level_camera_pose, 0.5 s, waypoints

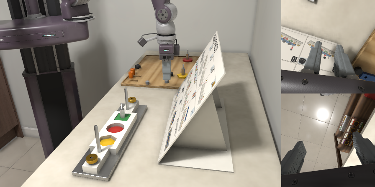R -490 154 744, 0 100 0, 98 0 22, 94. L 78 351 904, -1 100 -1, 8 1 100, 28. Base. Camera 465, -2 42 91, 100 6 0
R378539436500600500598500522094 L520588476499600499508501600028 B500500500

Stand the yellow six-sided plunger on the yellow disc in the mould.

L541590519501600500491500600028
